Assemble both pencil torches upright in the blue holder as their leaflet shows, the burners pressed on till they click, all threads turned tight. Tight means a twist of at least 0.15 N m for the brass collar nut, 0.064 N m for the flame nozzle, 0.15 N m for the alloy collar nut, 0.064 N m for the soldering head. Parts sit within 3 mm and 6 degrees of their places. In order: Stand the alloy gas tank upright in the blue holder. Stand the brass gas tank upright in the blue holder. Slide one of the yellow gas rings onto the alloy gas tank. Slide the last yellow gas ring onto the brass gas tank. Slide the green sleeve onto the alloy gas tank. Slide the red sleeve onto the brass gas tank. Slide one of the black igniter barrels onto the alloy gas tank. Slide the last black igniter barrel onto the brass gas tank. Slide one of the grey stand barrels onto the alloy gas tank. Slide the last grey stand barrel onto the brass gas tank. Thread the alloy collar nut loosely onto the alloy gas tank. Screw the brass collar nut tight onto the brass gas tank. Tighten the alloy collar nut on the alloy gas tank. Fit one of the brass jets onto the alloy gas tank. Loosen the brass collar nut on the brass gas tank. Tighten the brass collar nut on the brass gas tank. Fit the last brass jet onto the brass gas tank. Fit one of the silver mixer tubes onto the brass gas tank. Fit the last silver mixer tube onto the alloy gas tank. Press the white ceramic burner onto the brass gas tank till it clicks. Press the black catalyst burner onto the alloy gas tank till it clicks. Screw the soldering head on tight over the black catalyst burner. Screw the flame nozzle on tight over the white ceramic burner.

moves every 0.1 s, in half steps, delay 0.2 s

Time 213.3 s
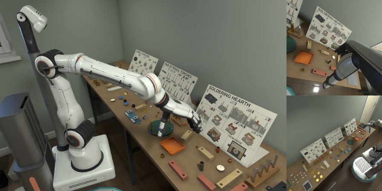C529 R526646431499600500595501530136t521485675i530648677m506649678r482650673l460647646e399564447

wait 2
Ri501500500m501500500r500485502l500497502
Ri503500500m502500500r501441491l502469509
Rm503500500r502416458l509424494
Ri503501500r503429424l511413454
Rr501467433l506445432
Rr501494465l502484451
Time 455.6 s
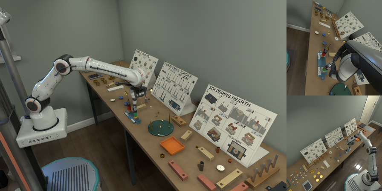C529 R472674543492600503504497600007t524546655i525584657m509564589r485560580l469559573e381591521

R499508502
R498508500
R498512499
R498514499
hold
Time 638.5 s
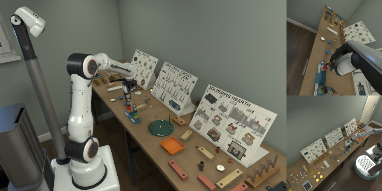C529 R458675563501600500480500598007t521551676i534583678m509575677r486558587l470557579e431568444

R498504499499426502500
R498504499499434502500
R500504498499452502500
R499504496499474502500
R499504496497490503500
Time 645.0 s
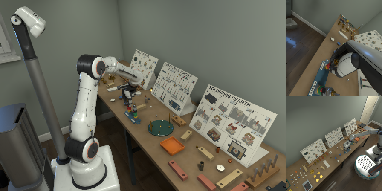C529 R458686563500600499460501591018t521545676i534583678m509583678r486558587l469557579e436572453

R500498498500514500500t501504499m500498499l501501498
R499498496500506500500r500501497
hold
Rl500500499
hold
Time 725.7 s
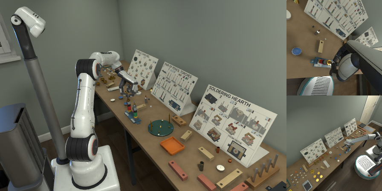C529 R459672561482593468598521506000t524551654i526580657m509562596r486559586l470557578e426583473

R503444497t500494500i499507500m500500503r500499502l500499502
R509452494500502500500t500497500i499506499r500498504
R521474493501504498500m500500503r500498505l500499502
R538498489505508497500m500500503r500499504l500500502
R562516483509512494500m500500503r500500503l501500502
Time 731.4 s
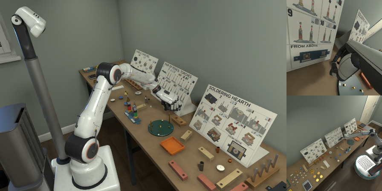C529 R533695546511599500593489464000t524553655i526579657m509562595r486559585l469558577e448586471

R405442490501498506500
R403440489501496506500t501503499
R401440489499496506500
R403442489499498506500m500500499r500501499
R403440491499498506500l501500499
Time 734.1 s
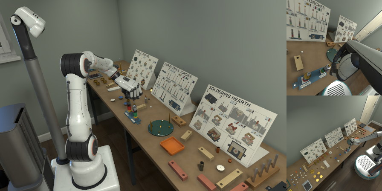C529 R471666541508600503595494470000t525553655i526579657m510562594r486559584l470558576e423568447

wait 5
R501500498
R503502497
hold
hold
hold
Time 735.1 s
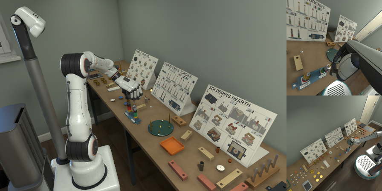C529 R471667540508600503595494470000t525553655i526579657m510562594r486559584l470558576e423568447

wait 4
R498502499
R498504499
R498504499
hold
hold
hold
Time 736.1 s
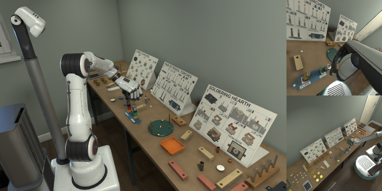C529 R471668541508600503595494470000t525553655i526579657m510562594r486559584l470558576e423568447

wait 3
R500506498
R500516498
R500520498
R501516498
R501508498
R500502498
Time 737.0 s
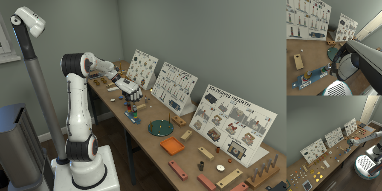C529 R471671541508600503595494470000t525553655i526579657m510562594r486559584l470558576e423569449

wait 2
R501500498t500502499
Rt500501500i500499500
Rt500499500i500501500
R500494498t500498500i500502500
R500476498t500497500i500503500
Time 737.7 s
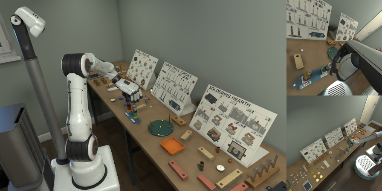C529 R471672541508600503595494470000t525552655i526579657m510562594r486559584l470558576e423569449

R500454498t500495500i499506500m500500503r500499502l500499502
R502446500500498500500t500494500i499508500r500498504l501498504
R505454505498494500500r500497505l501498504
R512480516495486503500m499500503r500498504l501498504
R521506528491476504500m499500508r500500503l500500502
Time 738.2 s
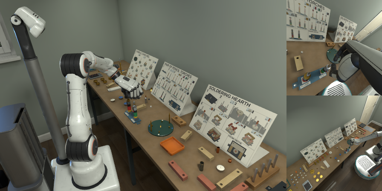C529 R471663541508600503595494471007t524546655i525587657m510562597r486557587l470556579e423568445

R533528541486464503500r500500503l500500503
R540536556484454502500m500499505
R548548569482444500500m500500502r500500502l501500502
R552554578479434499500r500501502
R554556579481432497500
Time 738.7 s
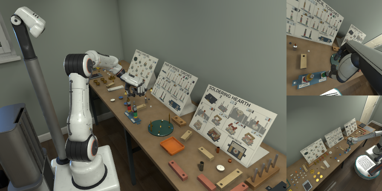C529 R479668552505600492600496503010t524545655i525589657m509561605r486556592l470555584e427572456

R552556580482432494500
R549554574483436490500
R543550568487440489500
R534548554491450490500
R526548539496462491500
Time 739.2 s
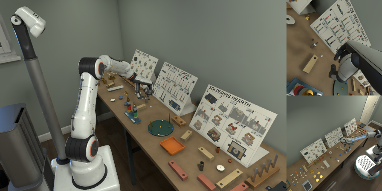C529 R494684573518595475579501561010t524545655i525589657m509562605r486557594l470555584e435583472

R516560525501478494500
R507570511503488495500
R500564502
R500544500
R498522499
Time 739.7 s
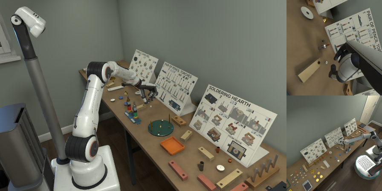C529 R500698581529592476561501579010t524545655i525589657m509562605r486557594l470555584e438589478

hold
hold
hold
R500498498
hold
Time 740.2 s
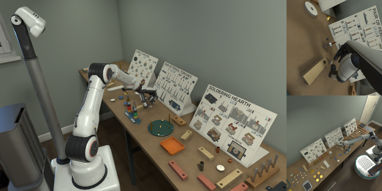C529 R500705581530593477561500579010t524545655i525589657m509562605r486557594l470555584e438591480

hold
R499510502
R497522505
R497518505
hold
R500496498
hold
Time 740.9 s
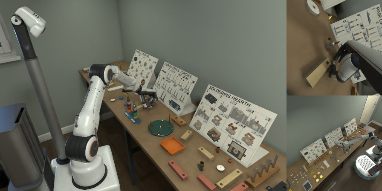C529 R499708582530593477561500579010t524545655i525589657m509562605r486557594l470555584e439593482

hold
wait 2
Rt500505500i500494500
hold
hold
Rt500503500i501494499
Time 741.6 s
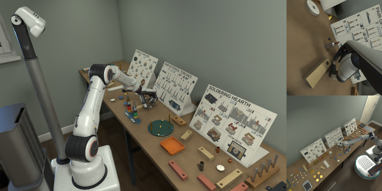C529 R499708582530593477561500579006t524547655i525587657m509562605r486557594l470555584e439593482

Ri501494499
Rt500502500i501494500
Rt500503500i500495500
Rt500500499i500499499r500500499
Rt500502498i500498497m500500496r500500496l500501497
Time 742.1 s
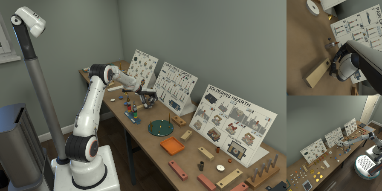C529 R499708582530593477561500579000t524551655i526579658m509562605r486557594l470555584e439593482

Rm500500495l501500496
R500494498t501504499i501496499r500500496l501500496
R500490498i500497500m500500495r499500496l501501496
R500484498m500500496r499500496l500501497
R500478498t500503499i500498499m500500496r499501497
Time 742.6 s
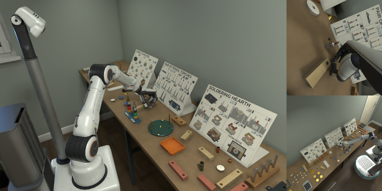C529 R499707582530593477561500579000t525551655i526578657m509562600r486557588l470556580e439593481

R500464498r500502498l500501499
R501446498r500502499
R501422496m500501500
R501400496
R494392493
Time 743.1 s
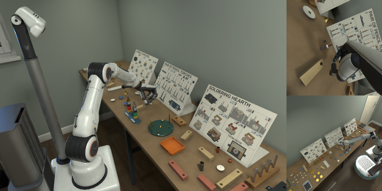C529 R500698582530593478561500580000t524551655i526578657m509562596r486558585l470557577e438590479

R483392490498502500500
R467408481498506500500
R448424474499508502500
R429440464498508500500
R411454458498510500500i501497499m500500499
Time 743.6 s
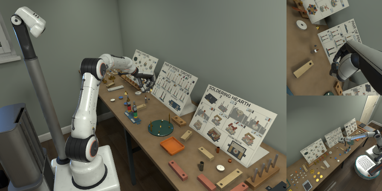C529 R493669578529593477563499578000t524552655i526579657m509563596r486558585l470558577e433579467

R402468454498512500500r500501499l500500499
R398472453498512500500
R407476455496512501500m500500499r500501498
R418480460496512501500
R441494469497508503500
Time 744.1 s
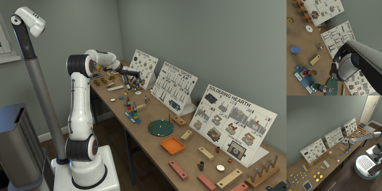C529 R470660568528593476569498572000t524552655i527578657m509563595r486559585l469558577e424573458

R462510480497506503500
R481526488
R492536494
R497528497l501500500
R500512498m500500501r500500501
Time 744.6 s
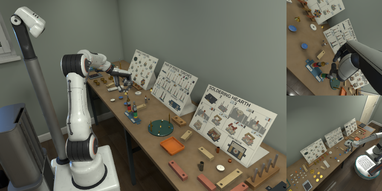C529 R458662562525593473574500568000t524552655i527578657m509563594r486559584l469557576e420571454

Rl501500501
Rm500500502r500499502
hold
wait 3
R500504502503500497500
R501510506505500495500
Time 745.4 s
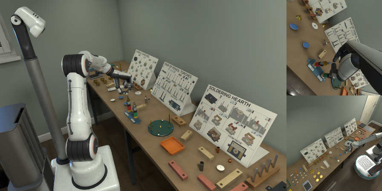C529 R458665562525593472574500568000t524552655i527578657m509563596r486559586l470557577e420571455

R503510503
R506508499
R507506496
R505504497
R503500497
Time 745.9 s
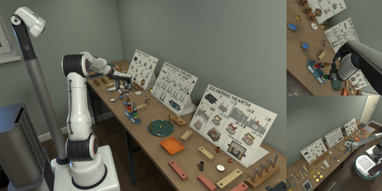C529 R459667563527593474574497568000t524552655i527578657m509563596r486559586l470557577e420572456

hold
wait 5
R501500498
R501502496
hold
R501498498
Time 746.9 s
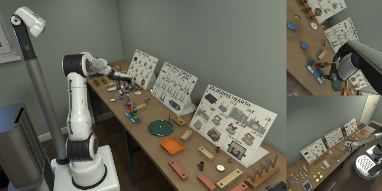C529 R460668563527593474574497568000t524552655i527578657m509563596r486559586l470557577e420572456

hold
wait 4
R498502499
R498506499
hold
R500500498
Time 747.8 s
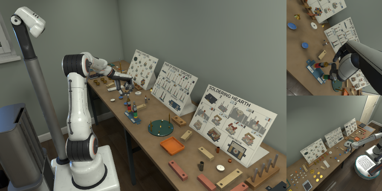C529 R460668563527593474574497568000t524552655i527578657m509563596r486559586l470557577e420572456

hold
hold
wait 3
R500500498
R500502498
hold
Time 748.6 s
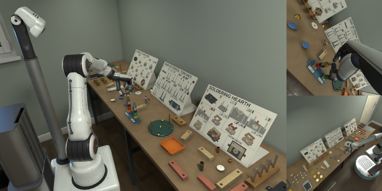C529 R460669563527593474574497568000t524552655i527578657m509563596r486559586l470557577e420572456

R501502498
hold
hold
Rt501504499i500496498m500500501l500500501
Rt502507497i501493496
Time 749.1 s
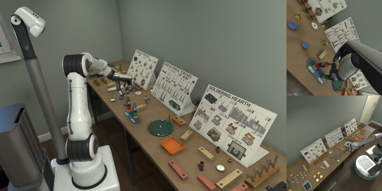C529 R460669563527593474574497568000t524552655i527578657m509563596r486559586l470557577e420572456

R500506498t503512495i502489494m500500498r499501498l500500499
R500512498t503514494i503487493m500500496r499501497l500501497
R501516496m500500496r500501496l501501497
R501520496m500500496r500501496l501501497
Rm500501497r500501497l500501497
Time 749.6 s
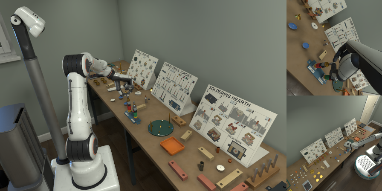C529 R459670563527593475573497568000t525552654i528578657m509562593r486559583l469558575e420572457

Rt502514494m500501497r499502498
hold
hold
R501508496
R501500496
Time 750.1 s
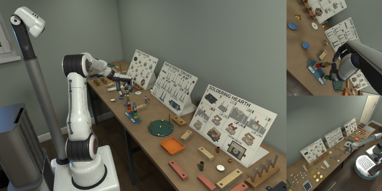C529 R459670564527593475573497568000t524552654i528578656m509563589r485561580l468559572e420572457

R501496496
R501492496
Rt502512494i500488493m500501499r500500499
Rt501507496i499492495
Rt500506497i499493496
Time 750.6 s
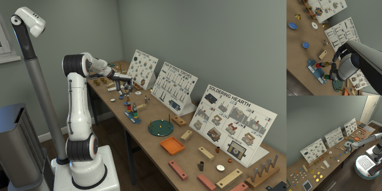C529 R459669563527593474574497568000t524552655i528578657m509564589r485561580l468559572e420572456

Rt501507496i501492495
Rt501506497i501493496
hold
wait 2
R501502498
R501504498
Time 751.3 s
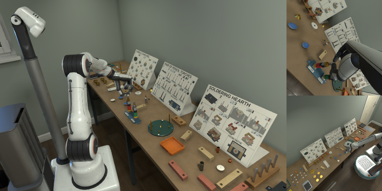C529 R459669563527593474574497568000t524552655i526578657m509564588r485561580l468559572e420572456

R500504498
hold
Rt500507497
Rt501509496i502492495
Rt500507497i501493496
R501500498t500502499i500498499
R501494498t500499500i500501500
R501476496t500498500
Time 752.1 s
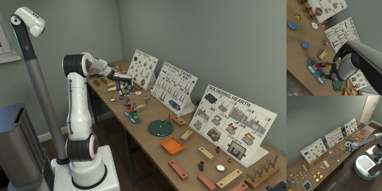C529 R459669563527593474574497568000t524552655i526578657m509564588r485561579l468559572e420572456

R501452498t500497500i500502500
R500434500t500496500i499506500m500499503r500499502l500499502
R502430501t501495500i499508500m500498509r501496505l501498505
R511446510502502501500t500497500m500497510r500497509l502496506
R519474520503506503500t500499500m500498511r500499506l501498507
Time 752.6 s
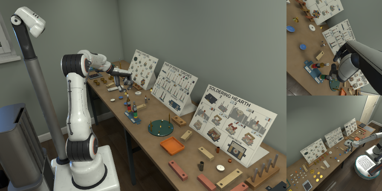C529 R460659564527593475573497568004t524548655i526582657m509564590r486560581l468559573e420571454

R531506536506508507500m500500503r500500504
R543528549508510508500m500500503r500500503l501500505
R553544563511512510500m499500503r500500503l501500502
R561552574515514511500m499500503r500500503l501500503
R566556576517516512500m500500503r500500503
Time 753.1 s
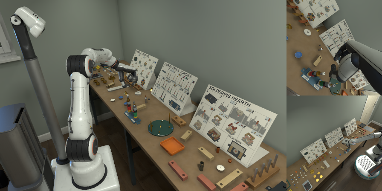C529 R469659575519596478579499561007t524546655i525587657m509561602r486558590l470556583e424576464

R564556577519516512500m500501502
R564556577519516510500r500499502
R562556577519516510500
R559556572518514508500
R555558565518514506500
